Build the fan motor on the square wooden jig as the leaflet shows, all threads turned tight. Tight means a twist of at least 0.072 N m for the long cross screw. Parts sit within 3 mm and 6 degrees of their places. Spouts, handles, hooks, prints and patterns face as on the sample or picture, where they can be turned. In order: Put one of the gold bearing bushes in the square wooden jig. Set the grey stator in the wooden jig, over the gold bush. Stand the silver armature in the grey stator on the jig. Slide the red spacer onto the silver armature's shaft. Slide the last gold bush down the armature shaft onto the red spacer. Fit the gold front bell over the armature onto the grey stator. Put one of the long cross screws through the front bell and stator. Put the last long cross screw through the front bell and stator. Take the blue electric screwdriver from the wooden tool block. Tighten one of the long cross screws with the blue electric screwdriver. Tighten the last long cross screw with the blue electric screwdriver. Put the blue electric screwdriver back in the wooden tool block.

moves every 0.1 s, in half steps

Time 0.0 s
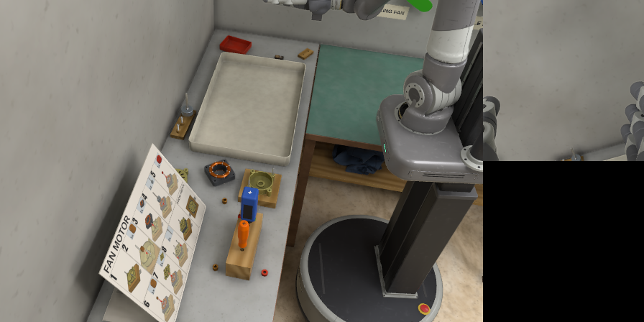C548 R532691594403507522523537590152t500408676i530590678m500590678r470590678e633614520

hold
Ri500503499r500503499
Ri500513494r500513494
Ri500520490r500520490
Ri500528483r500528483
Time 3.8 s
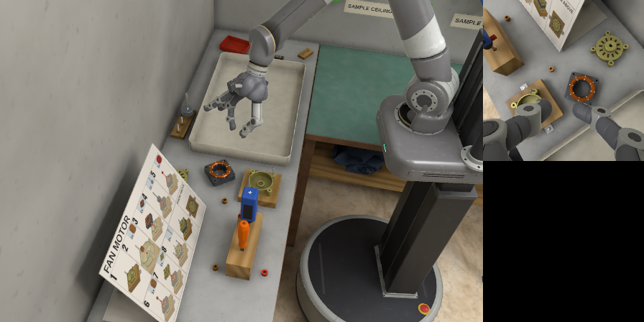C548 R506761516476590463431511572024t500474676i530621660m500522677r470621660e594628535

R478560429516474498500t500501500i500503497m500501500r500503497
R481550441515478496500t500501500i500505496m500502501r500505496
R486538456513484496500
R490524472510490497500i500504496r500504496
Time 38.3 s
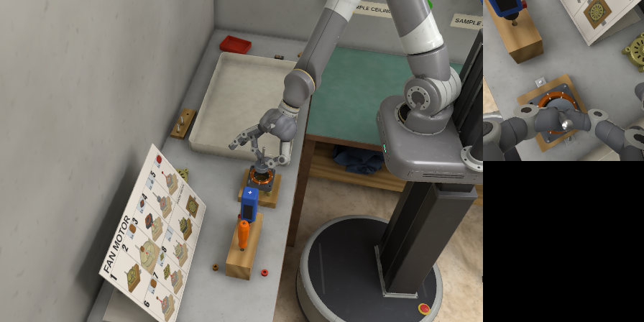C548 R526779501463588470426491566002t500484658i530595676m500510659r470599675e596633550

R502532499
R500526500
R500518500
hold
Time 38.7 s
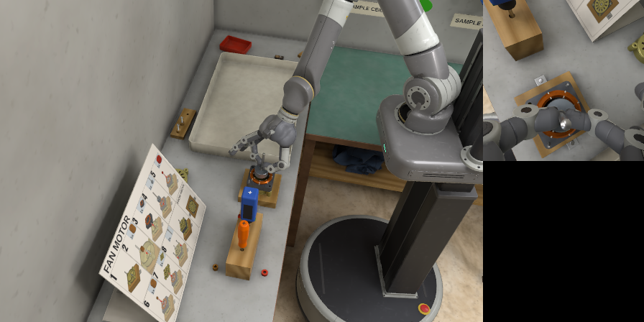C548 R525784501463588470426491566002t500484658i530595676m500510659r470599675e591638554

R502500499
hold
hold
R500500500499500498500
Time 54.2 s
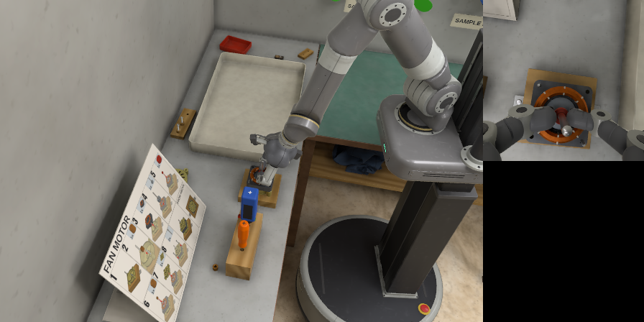C548 R526792502462592511511492599011t500480658i530609668m500514661r470610668e582635489

hold
hold
R500500500
Ri500501500
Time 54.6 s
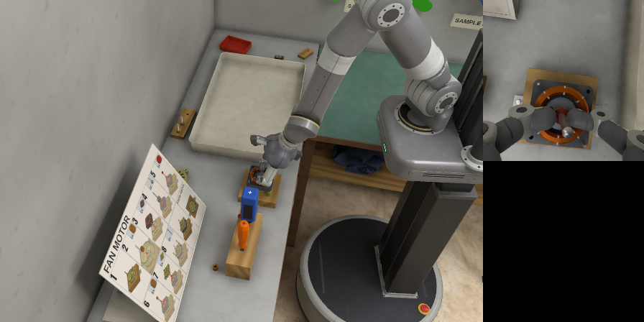C548 R526793502462592511511493599011t500480658i530609668m500514661r470610668e581635490

Rt500501499m500498499
Rt500499500i500499500m500501500
Rt500498500i500499500m500502500
Rt500497500m500503500
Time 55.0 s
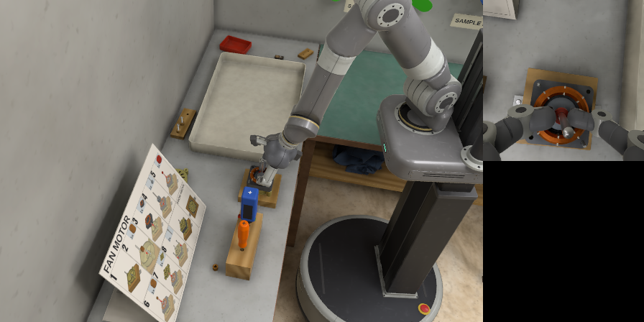C548 R526793502462592511511493599013t500479658i530609668m500515661r470610668e581635490

Rt500496500m500504500
Rt500495500i500506497m500508500r500505496
Rt500498500i500510493m500506499r500510493
Ri500511492r500511492
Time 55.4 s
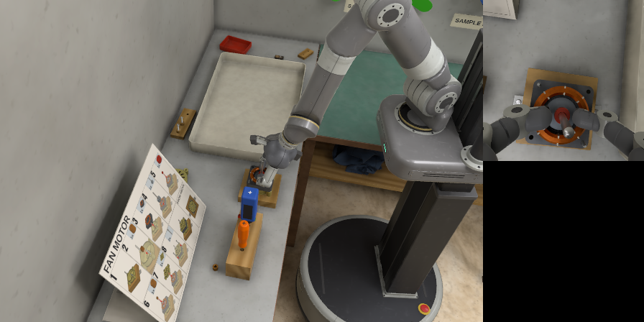C548 R526793502462592511511493599023t500475658i530615665m500521661r470615665e581635490

Ri500509493r500509494
Rr500505496
Ri500503497
Rr500501499
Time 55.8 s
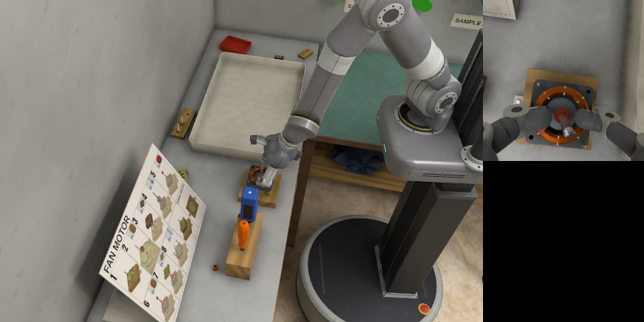C548 R526793502462592511511493599024t500475658i530623658m500523660r470623659e581635490

Ri500501499r500502498
hold
R500490500
R500476500r500503497
R494466502
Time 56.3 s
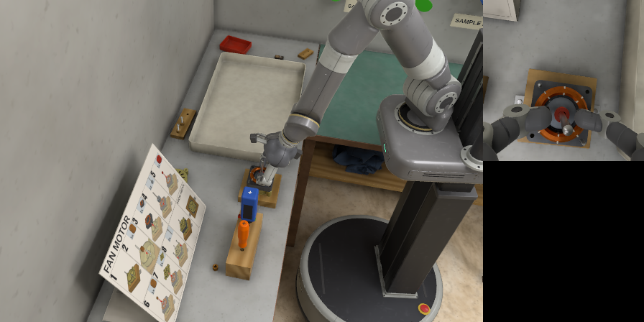C548 R526790502462592511511493599024t500475658i530624657m500523660r470622659e584633489

R484462500501498502500
R465462495
R449464489499498502500
R432466473
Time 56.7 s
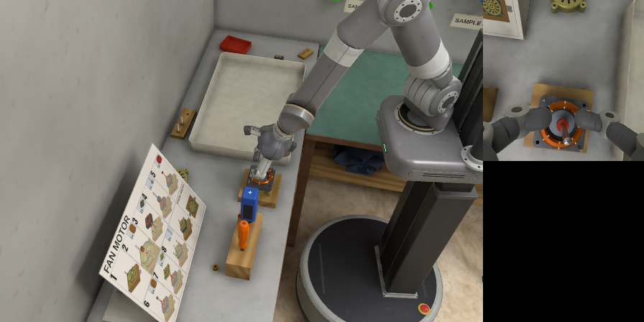C548 R519782501461591510510493599024t500475658i530624657m500523660r470622659e589630488

R423470455499498502500
R424476436498496501500
R428480427498496499500
R436482420497498497500e494528448
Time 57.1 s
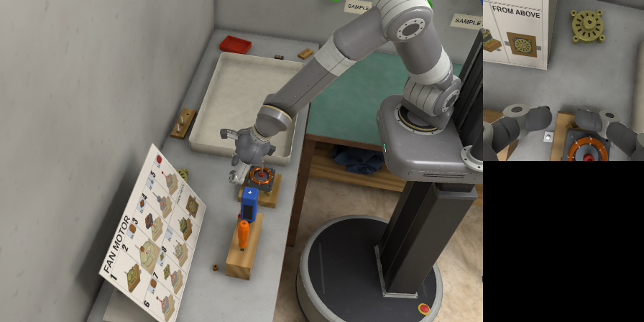C548 R502776488461592508508495600024t500475658i530624657m500523660r470622659e589634476

R447486413496496495500
R458492408498496492500
R467496403497496490500
R476504399498494484500
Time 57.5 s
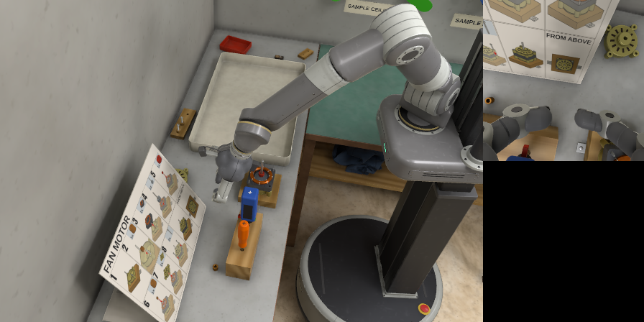C548 R492774467467594505505497600024t500475658i530624657m500523660r470622659e587642465

R480514400497494480500
R487528402498496478500
R494538406497496474500
R504550412496496470500
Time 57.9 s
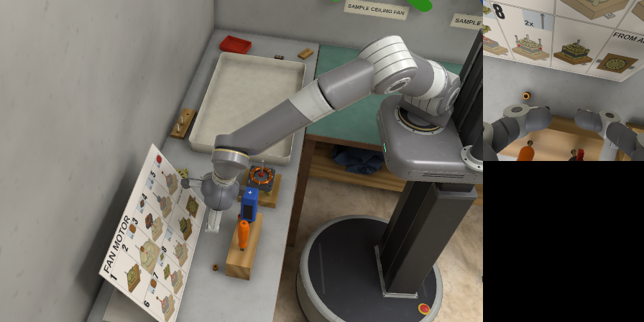C548 R489780445484599503501497600024t500475658i530624657m500523660r470622659e580655456

R509558423497496468500
R513558436498498471500
R514554453497500476500
R510544470498500484500
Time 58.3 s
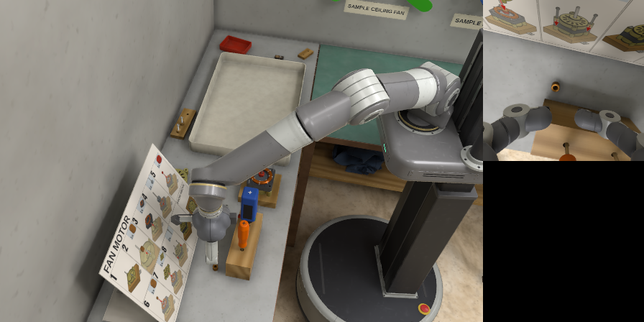C548 R492793430506600502499498600024t500475658i530624657m500523660r470622659e570673452

R504534486497498490500
R502520493
hold
R500500500500500500500
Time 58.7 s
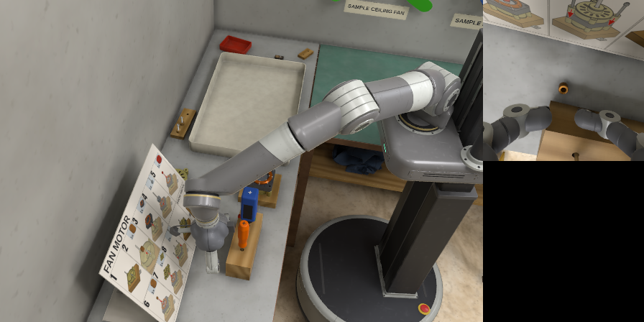C548 R493798428510599501498499600024t500475658i530624657m500523660r470622659e567679452

hold
hold
R500512500
R498528499
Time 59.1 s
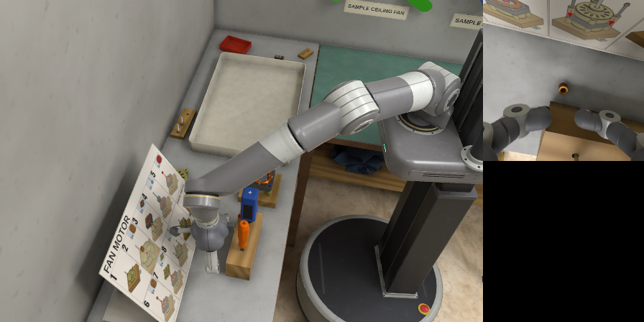C548 R493799428510599501498499600024t500475658i530624657m500523660r470622659e567680452

R498544499
R500552500
R502552501
R502544501
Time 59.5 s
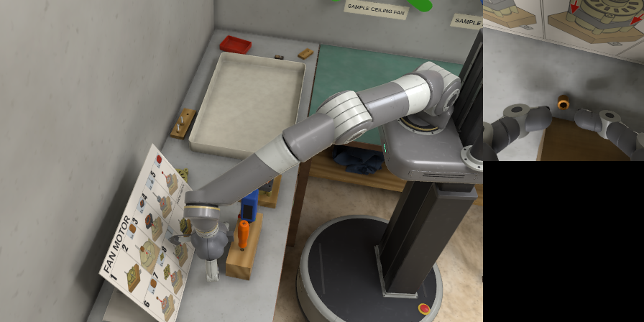C548 R493810428511599501498499600024t500475658i530624657m500523660r470622659e565687452

R501532502
R501522502
R500512500
hold
